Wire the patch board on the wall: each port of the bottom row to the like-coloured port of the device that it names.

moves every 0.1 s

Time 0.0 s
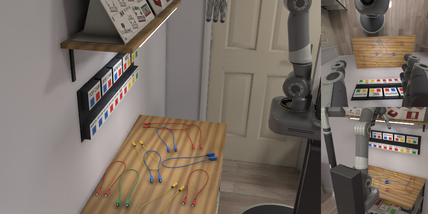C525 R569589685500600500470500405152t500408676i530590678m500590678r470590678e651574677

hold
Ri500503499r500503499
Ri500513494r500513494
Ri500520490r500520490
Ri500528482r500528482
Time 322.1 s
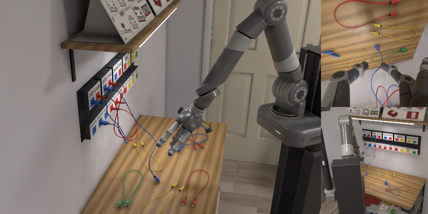C525 R523716617458590508447482417033t500471676i530625657m500528678r470624657e608573624

R523517492478541501500
R521518492478542500500
R518518493479543499500
R512518494479543499500
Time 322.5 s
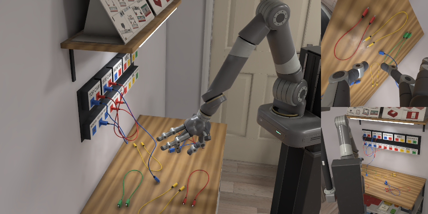C525 R532724614461592504410463476033t500471676i530625657m500528678r470624657e608575616

R505518495479543499500
R496518498480543499500
R488519499480543498500
R482519500480542497500
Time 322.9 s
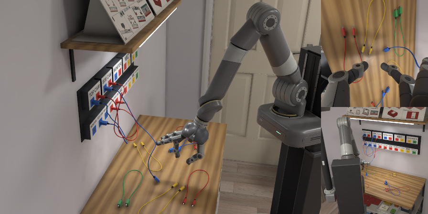C525 R529733612465594500418469547033t500471676i530625657m500528678r470625657e600579615

R479518501480542497500
R478518502482541497500
R477517502484537497500
R474515503488528498500
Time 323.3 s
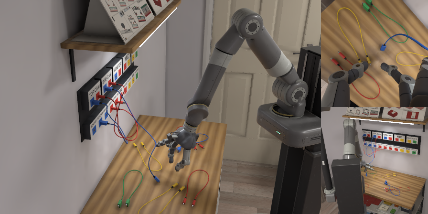C525 R519740613468595496460490591033t500471676i530625657m500528678r470625657e586586622

R472512505492519499500
R472510505496509499500
R472509505499503500500
R473507506
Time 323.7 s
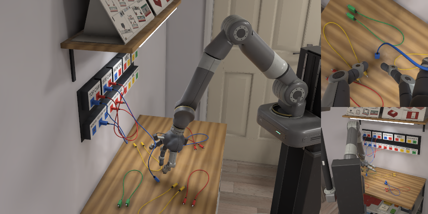C525 R507745615469595495472496596033t500471676i530625657m500528678r470625657e577593626

R476506506
R483504504
R491502502
hold
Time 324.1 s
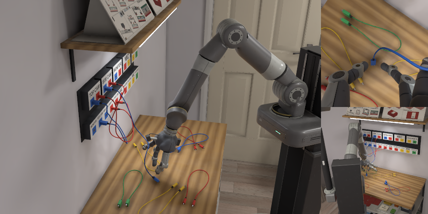C525 R500747617469595495472495596033t500471676i530625657m500528678r470625657e573597627

R500500500
hold
hold
hold
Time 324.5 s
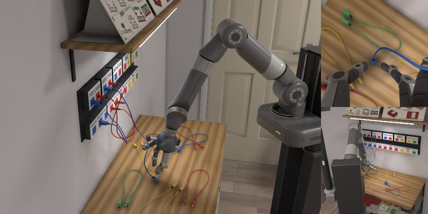C525 R500747617469595495472495596033t500471676i530625657m500528678r470625657e573597627

hold
hold
hold
hold
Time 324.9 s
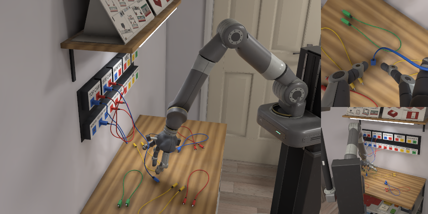C525 R500747617468595495472495596033t500471676i530625657m500528678r470625657e573597627

hold
R500501500499499499500
R499504500499499498500
R497509500499498495500e491509510
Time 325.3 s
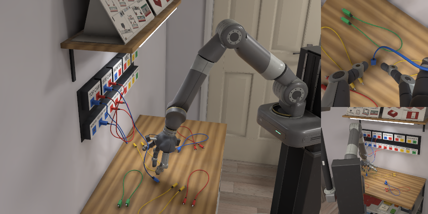C525 R500748617471595494471497596033t500471676i530625657m500528678r470625657e572598628

R495513499499497492500e486515513
R495517499499497491500e484518512
R496518499499497492500e484519510
R498517499499498495500
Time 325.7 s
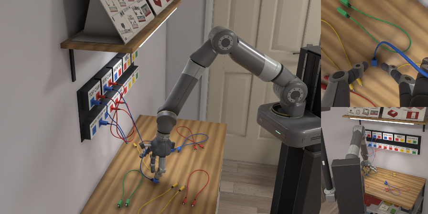C525 R498755616483598492466502594033t500471676i530625657m500528678r470625657e566605633

R499514500
R500512500500500499500
R500510500
R500507500
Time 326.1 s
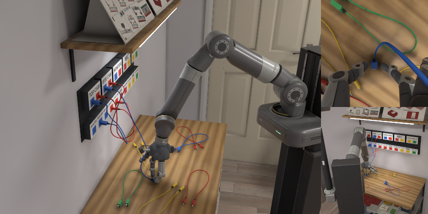C525 R498761616485598492466503594033t500471676i530625657m500528678r470625657e563610633

hold
R500500500
hold
hold
R499501499501500496500
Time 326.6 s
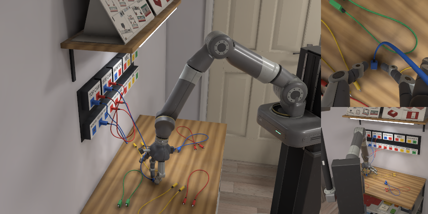C525 R498761616484598492466503594033t500471676i530625657m500528678r470625657e562610633

R497502499503500492500
R495503497505500488500
R495504497506499485500
R496503497505499486500
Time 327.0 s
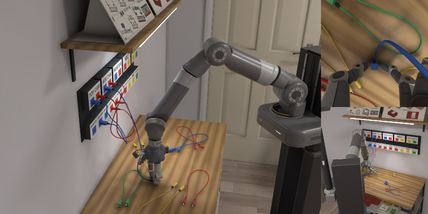C525 R497762615501600498466503594033t500471676i530625657m500528678r470625657e559617628

R496502499504500489500
R498501499502500494500
hold
hold
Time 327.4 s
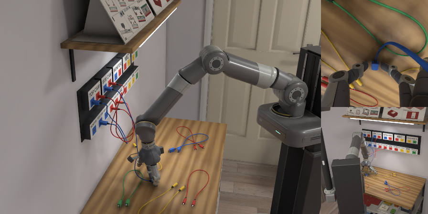C525 R496763615512599501466503594033t500471676i530625657m500528678r470625657e556623625

hold
Rt500505500m500495500
hold
Rm500495500
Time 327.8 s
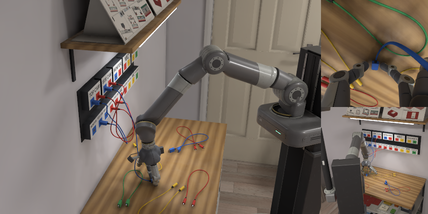C525 R496763615512599501466503594028t500473676i530625657m500525678r470625657e557623625

Rt500504500m500495500
Rt500504500m500495500
Rt500504500m500495500
Rt500504500m500495500
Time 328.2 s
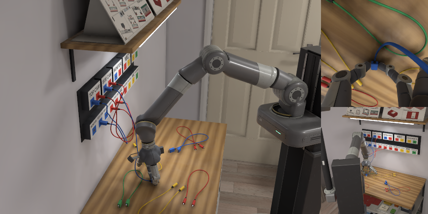C525 R496763615512599501466503594019t500478676i530625657m500520678r470625657e557623625

Rt500501500m500499500
Rt500509497i500499501m500485494r500498502
Rt500520491i500495504m500468484r500494505
Rt500531484i500492507m500454472r500493506
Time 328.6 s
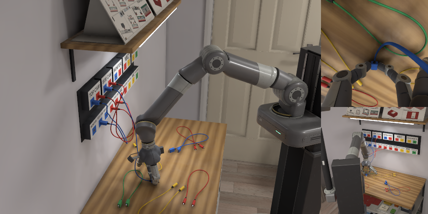C525 R496763615512599501466503594015t500479676i530624657m500517678r470624657e557623625

Ri500492507r500492506
Rt500531484i500492506r500492506
Rt500530485i500492506r500492506
Ri500492505m500455472r500492505
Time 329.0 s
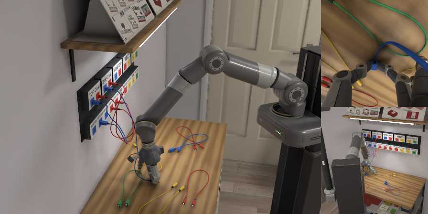C525 R496763615512599501466503594013t500481675i530613666m500517677r470613666e557623625

Ri500492505r500492505
Ri500493504r500492505
Ri500492504r500492505
R500498500i500493504r500492505
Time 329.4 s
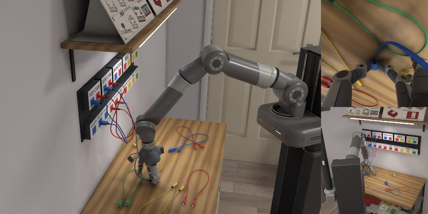C525 R496763615512599501466503594013t500481675i530604672m500517677r470604672e557623625

R500494500i500493503r500491504
R500489501i500494503r500494503
R500482500
R500477500i500497501r500498501
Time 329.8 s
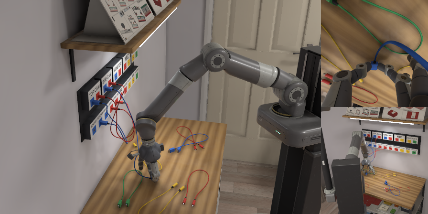C525 R496758615511599501466503594013t500481675i530597675m500517677r470596676e558620625

R500476500
R501480500
R500487500
R500494500
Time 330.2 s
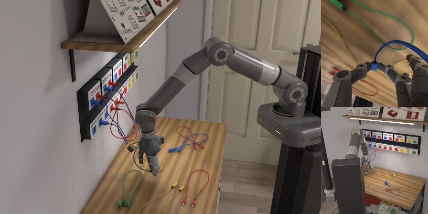C525 R496749615511599501466503594013t500481675i530595676m500517677r470595676e561614625

hold
hold
R501500501500501501500
R504501503500501503500
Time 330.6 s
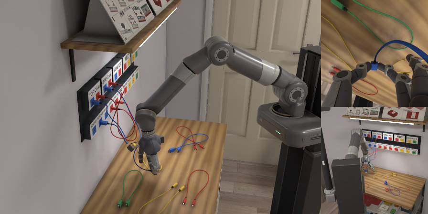C525 R496749615511599501467503594013t500481675i530595676m500517677r470595676e561614625

R510503507500503507500
R515505511499505511500
R519506514498506514500
R521506516498506516500
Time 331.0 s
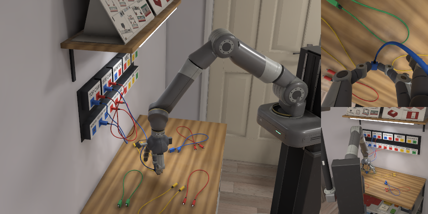C525 R502751620496600500473499596013t500481675i530595676m500517677r470595676e566605627

R522507516498506517500
R522507515498506516500
R521507515497506515500
R517507514497506514500
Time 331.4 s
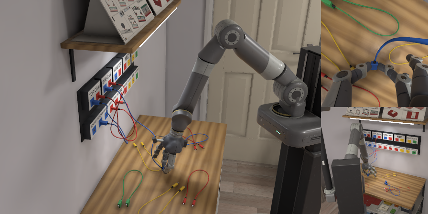C525 R511754626472596498482497598013t500481675i530595676m500517677r470595676e571598632

R512509509498504509500
R506510504499502505500
R502510502
R501510501
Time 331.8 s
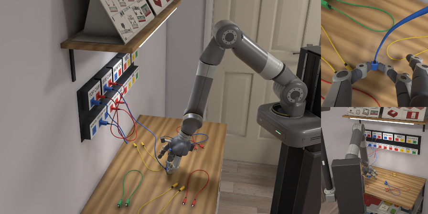C525 R514758629463593497487498599013t500481675i530595676m500517677r470595676e570600635

R500507500
R500504500
hold
R500500500
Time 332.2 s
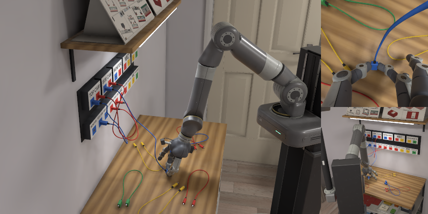C525 R514760629463593497487498599013t500481675i530595676m500517677r470595676e568602635

hold
hold
R500500500t500526488m500461478
Rt500511496m500482493
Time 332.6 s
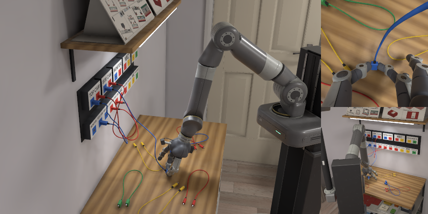C525 R514760629463593497487498599013t500481675i530595676m500517677r470595676e568602635

Rt500499500m500500501
Rt500498500m500501500
Rt500497500m500502499
Rt500496500m500503499
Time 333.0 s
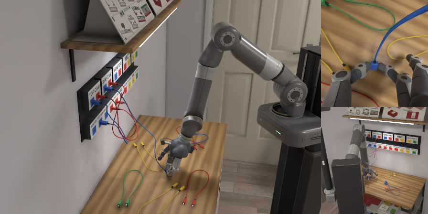C525 R514761629463593497487498599018t500478675i530595676m500519678r470595676e568602635

Rt500493500i500512494m500507499r500512494
Rt500493500i500517491m500507500r500517491
Rt500496501i500517490r500520488
Ri500516489r500516489
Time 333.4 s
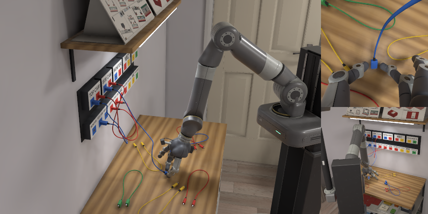C525 R514761629463593497487498599031t500472675i530609669m500526678r470610669e568602635

Ri500513490r500514490
Ri500510493r500510492
Ri500507495
Ri500504497
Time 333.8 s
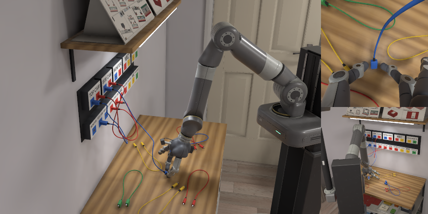C525 R514760629463593497487498599032t500471676i530623658m500527678r470623658e568602635

hold
Rr500501499
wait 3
R499500500500499499500
R498500500500499495500
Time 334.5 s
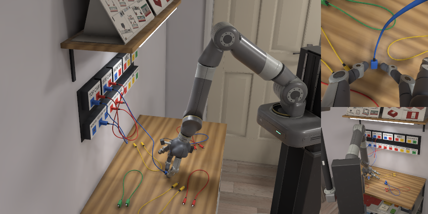C525 R514761629465593497486498599032t500471676i530625657m500527678r470625657e568602635

R496500500501498492500
R494501499501497489500
R494502499500497487500
R494501499500497486500
